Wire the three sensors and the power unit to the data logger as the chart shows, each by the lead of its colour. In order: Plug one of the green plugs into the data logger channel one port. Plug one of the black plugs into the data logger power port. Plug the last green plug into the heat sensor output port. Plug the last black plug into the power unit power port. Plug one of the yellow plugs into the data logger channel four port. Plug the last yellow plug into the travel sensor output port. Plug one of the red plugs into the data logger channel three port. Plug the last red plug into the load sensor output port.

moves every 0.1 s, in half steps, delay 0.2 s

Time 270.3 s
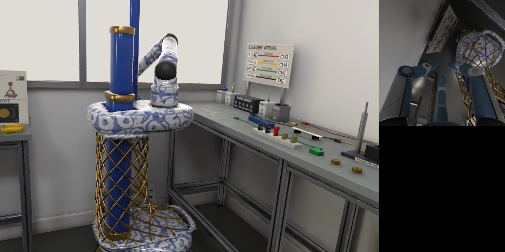C514 R415596721500600501544501410028t500478647i519511647m481511646e475482712

R516398497500502500500
R529406505502504502500
R550418515507508503500
R568428524511512504500
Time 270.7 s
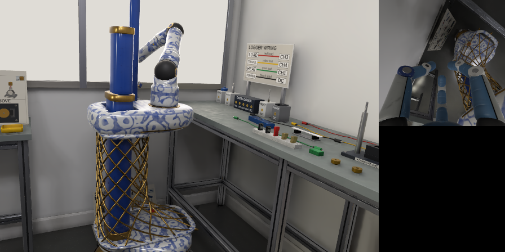C514 R418578721499600502543502410029t500478647i519511647m481511646e483468702

R581438529513514506500
R588442534513514506500
R590444536513514506500
R588444534513514506500e557470424
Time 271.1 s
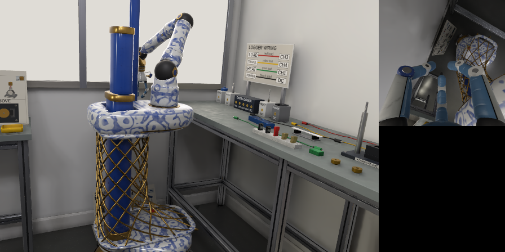C514 R435564726496599512534513407029t500478647i519511647m481511646e497457686

R590444534515514503500e551476423
R590444534515516503500
R588444534517516503500
R588444536517514503500
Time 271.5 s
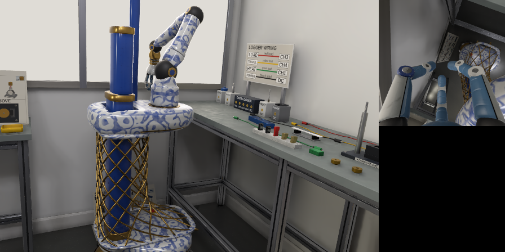C514 R453552733494597523524524406029t500478647i519511647m481511646e507451669

R590446532517514503500
R590450526516514501500
R594458513518514501500
R598470500519514503500
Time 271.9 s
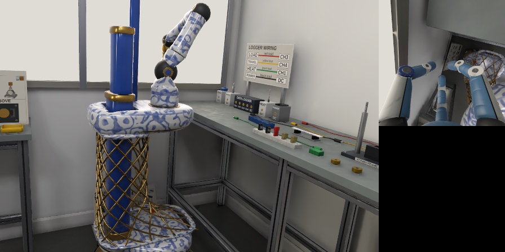C514 R472541740495594535513535407029t500478647i519511647m481511646e515450654

R603480485519512503500
R605488474520512500500
R604492468520512500500
R604494468520512500500
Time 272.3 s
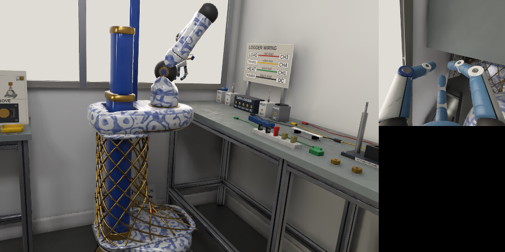C514 R496536737498587550503550413029t500478647i519511647m481511646e523453636

R606494468520510500500
R606492468520512498500
R604492468520512498500
R602494468520512498500
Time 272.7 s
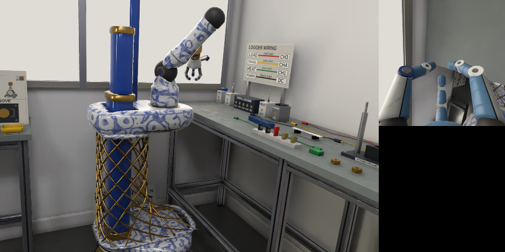C514 R516534731501579561498561421029t500478647i520511647m481511646e529461616

R604494468520512498500
R600492471520512498500
R589494473518510497500
R575496478516508497500
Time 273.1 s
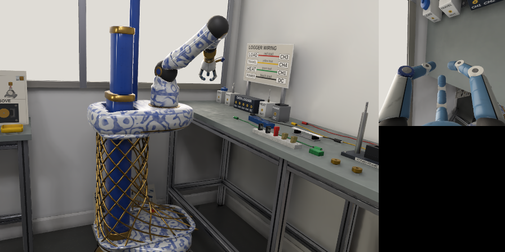C514 R538533724507570572492572431029t500478647i519511647m481511646e532472600

R542498486508506499500
R516498497
hold
R500500500
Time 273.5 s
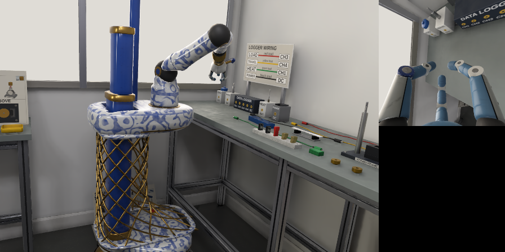C514 R548532721511564576490577436029t500478647i519511647m481511646e532478594

R499500496
R506496478
R514494455500498500500
R521494429500496500500
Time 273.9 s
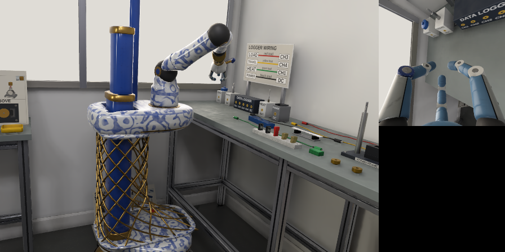C514 R549532719511564576490576436029t500478647i519511647m481511646e532479592

R526496414498494500500
R527498407498494500500
R529500405498494500500
R531504405498494500500
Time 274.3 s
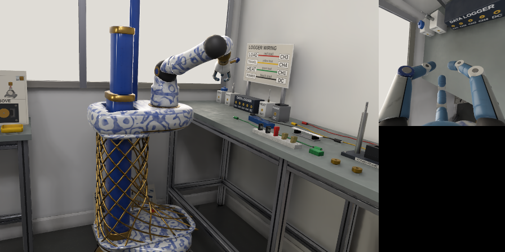C514 R553531702509565576492576436029t500478647i520511647m481511646e527495576

R531508405498494500500
R530512403496494501500
R528514403496494499500
R529518405496494499500
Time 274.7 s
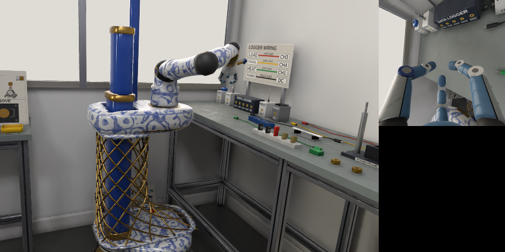C514 R559532681506565576495576435029t500478647i520511647m481511646e517511565

R529522405496494501500
R529526407496494501500
R529528407496494501500
R529530407496494501500
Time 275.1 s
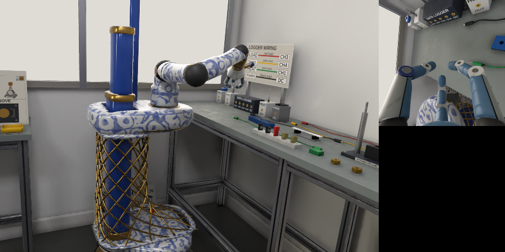C514 R566537659503566575499575434029t500478647i520511647m481511646e509521560

R528532409496494501500
R525532420
R522528433496496501500
R514520455
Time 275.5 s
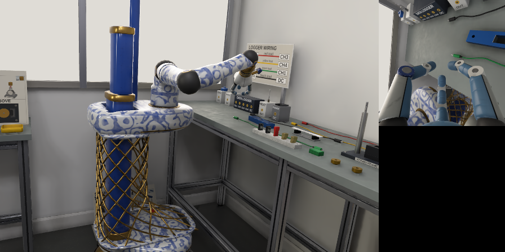C514 R570543642500567574501574433029t500478647i520511647m481511646e503527558

R508512476
R502504491
R502500498
hold
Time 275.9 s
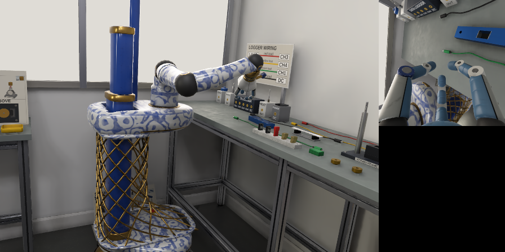C514 R572546636499568574501574432029t500478647i520511647m481511646e502529557

hold
R500500500
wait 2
R500512508
R499528516
R497542525e503528504
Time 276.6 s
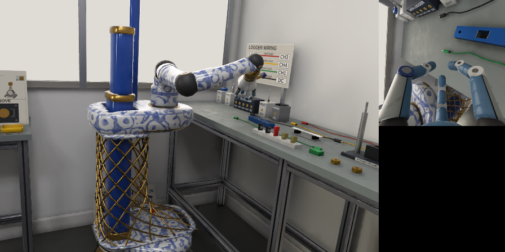C514 R572546636499568573501573432029t500478647i520511647m481511646e503529557

R495550529e501534504
R496554531
R498556531
R497550529
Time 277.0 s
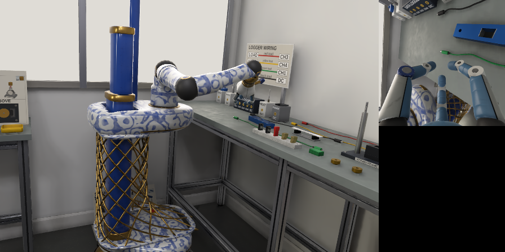C514 R572556641499568573501573432029t500478647i520511647m481511646e503535558

R497540525
R497526517
R498516509
hold
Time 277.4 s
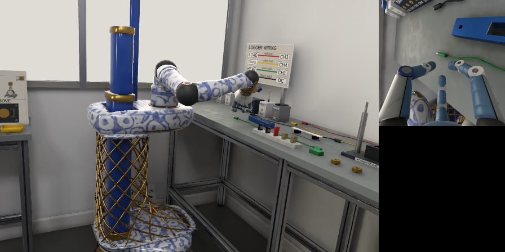C514 R571565647499568573501573432029t500478647i519511647m481511646e504539559

hold
R502500500
hold
hold
hold
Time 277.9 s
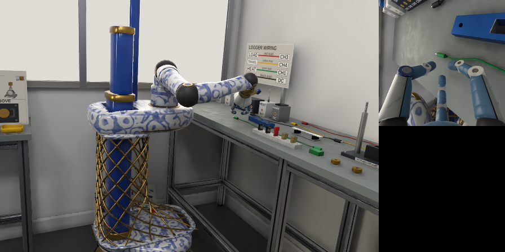C514 R571567648499568573501573432029t500478647i520511647m481511646e504539560

R497510519
R497520537
R496530552e522488506
R495534558e528482509
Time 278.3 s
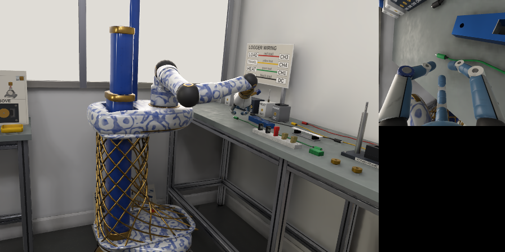C514 R571569652499568573501573432029t500478647i520511647m481511646e506540560

R495536558e529498513
R494536552500500498500e525512516
R495536536
R496532519
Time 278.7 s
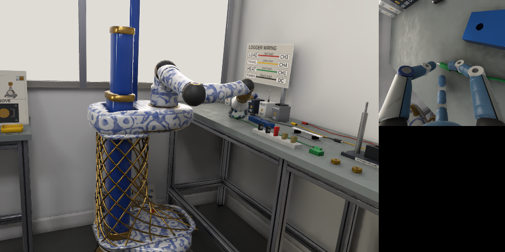C514 R570577664499568573502573432027t500478647i519509646m481509646e511539563

R498530509i501505502m498505502
R497530507i504507503m495508503
Ri505511504m493512505
Ri505515506m492515507
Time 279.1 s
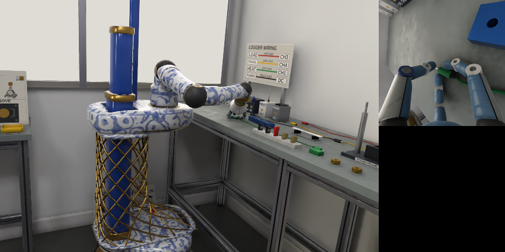C514 R570580665500568573502573432022t500478647i518499643m484499642e511541563

R500520510i506518507m491519508
Ri507520507m490521508
R500518510i508523507m488523508
R500506508i508525507m487525508
R500496508i509526508m486527509
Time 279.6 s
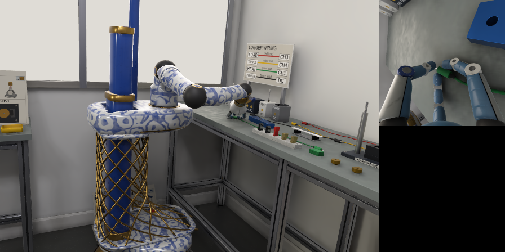C514 R570580665500568573502573432022t500478647i518499643m484499642e512541563

R499500506i510525507m485526508
Ri510525505m486526506
Ri510524504m485525505
hold
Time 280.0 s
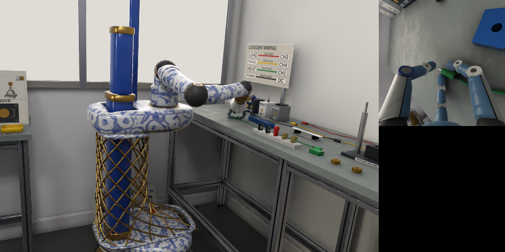C514 R570577666499568573502573432025t500478647i518509646m483509646e512539563

R500514498i511523504m484524505
R500506498i511523503m483524504
R501500496
R508502486i511521503m484523504
R514508475m486519503
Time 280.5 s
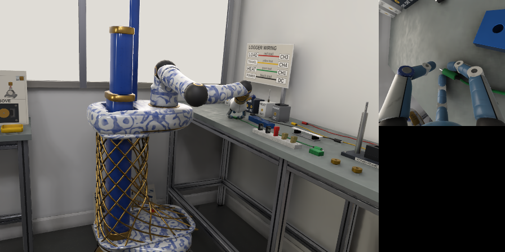C514 R570576666499568574502574432032t500478647i520515647m480515647e513538563

R512518479
R506526489i508515502m493517502
R503526495i508514502m496517501
R504522497496500501500i508515503m497519502
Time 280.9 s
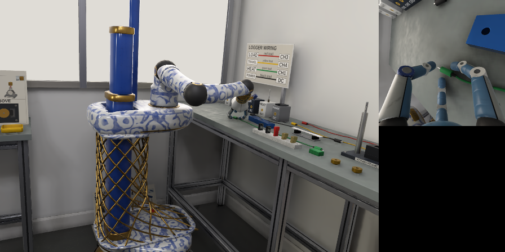C514 R571576663499567574502574433036t500478647i521515647m473513649e512539563

Rm498519502
Rm499519502
Rt500503500i495498501m510501499
Ri491495499m510500501
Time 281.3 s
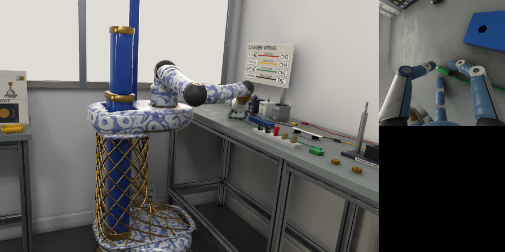C514 R571577663499568573501574432034t500478647i521512646m473510648e512539563

hold
Ri495500500m503504503
Ri501501502m496506504
Ri503501503m494506504
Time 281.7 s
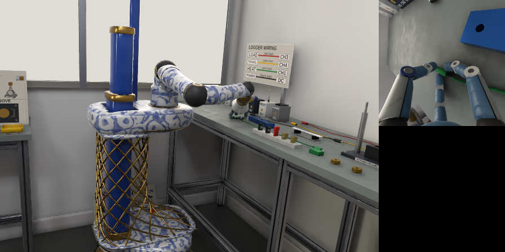C514 R572578663499568573501573432018t500480647i513504645m483503647e512539563

Ri505501503m493506504
hold
hold
hold
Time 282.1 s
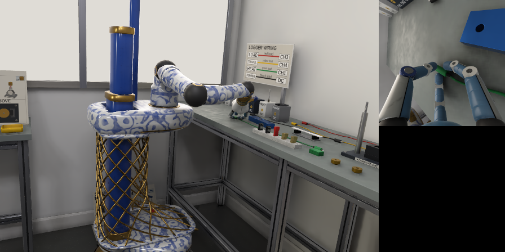C514 R572578663499568573501573432020t500480647i515503647m482502648e512539563

hold
Ri483496491m519498492
hold
Ri485497493m517498493
R500502500i488499495m513501495
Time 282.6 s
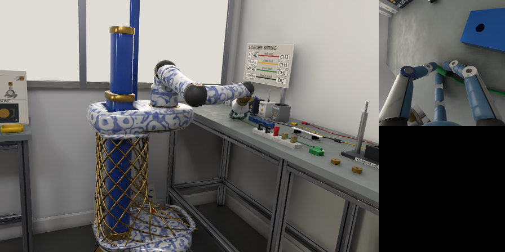C514 R572579663499568573501573432014t500480647i511501645m486501646e512539563

Rm512502496
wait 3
Ri487499494m511503496
hold
hold
R500496500
R500488498
R499476496e498498498
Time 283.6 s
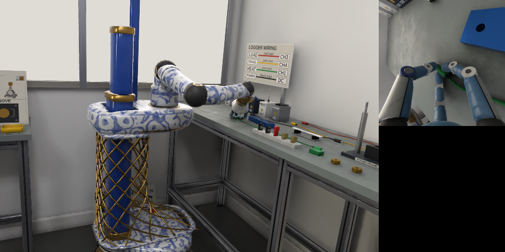C514 R572579663499569573501573431014t500480647i510502645m485501646e512539563

R500466492e497492496
R500460488
R501460485
R500476490
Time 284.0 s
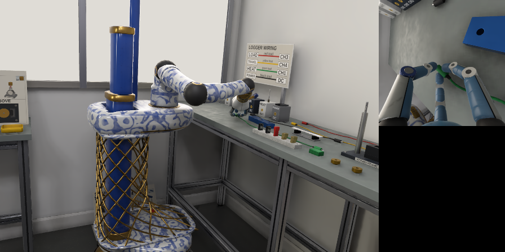C514 R572572661499569573501573431014t500480647i510503645m485503647e511537562

hold
R500500500
hold
R498498502
R491488518500504500500
R483474538500508500500
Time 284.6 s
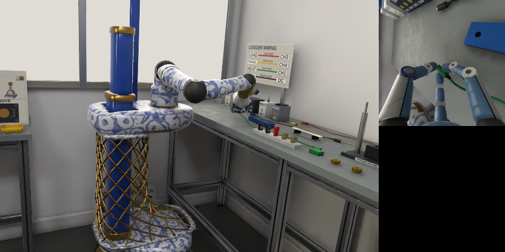C514 R572569660499569573501573431014t500480647i510503645m485503647e511535562

R472460558500512500500
R467452571500514500500
R462450580498516500500e531440512
R459452585498518502500e539428523
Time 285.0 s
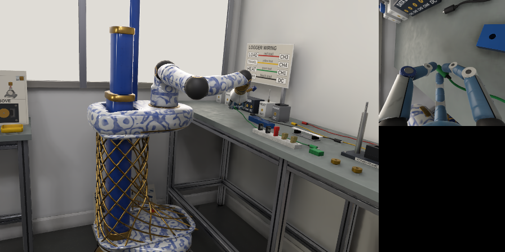C514 R568563669504569572497572431014t500480647i510503645m485503647e514527562

R458454587500518502500
R458458587500518500500
R458462589500518500500e545398555
R458466591500518502500e548404570
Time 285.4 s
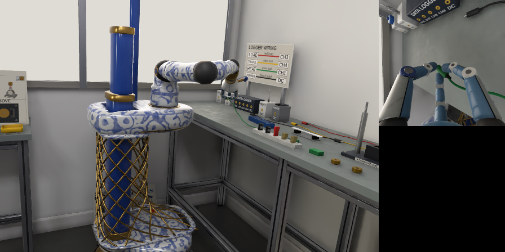C514 R560553687513570570487571431014t500480647i510503645m485503647e523508569

R458470591500518502500e549408584
R456472592500518500500e547416599
R457478594500520500500e549430609
R458482591500520502500e545446618
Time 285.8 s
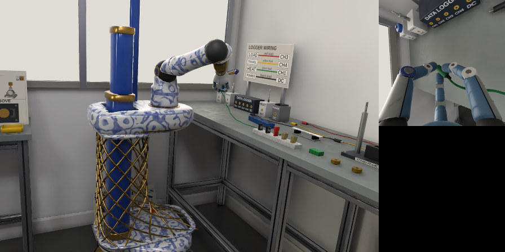C514 R552546707522571567478570432014t500480647i510503645m485503647e534488587

R463486586500522502500e537454621
R470492577498524500500e529462619
R487498558498528500500
R504502540500530500500
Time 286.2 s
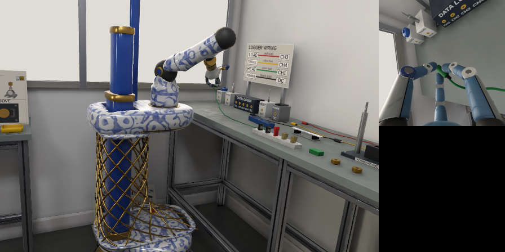C514 R544543726531572562467570436014t500480647i510503644m485503647e542478613

R517504523500534500500
R525508514500536500500
R529512511500538500500
R529514511500536500500
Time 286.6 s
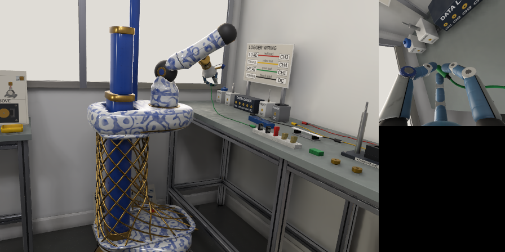C514 R546543733544572553453569445014t500480647i510503644m485503647e543473628

R529514511500536498500
R529516511498538498500e502504565
R527520511498536500500
R527526511498534500500
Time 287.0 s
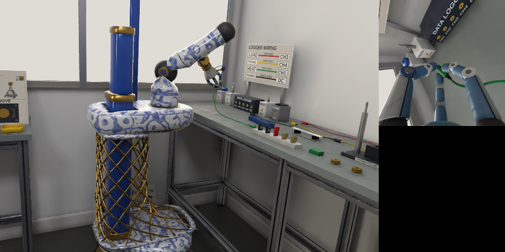C514 R552546735557572540440570460014t500480647i510503644m485503647e543473641

R527532511500528500500
R525538516500520500500
R521540514500510500500
R517536513500504498500
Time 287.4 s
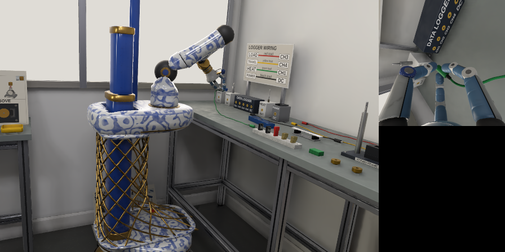C514 R558552737564572526433569474014t500480647i510503644m485503647e545477652

R510524508
R505512503500500500500
R502504500
hold
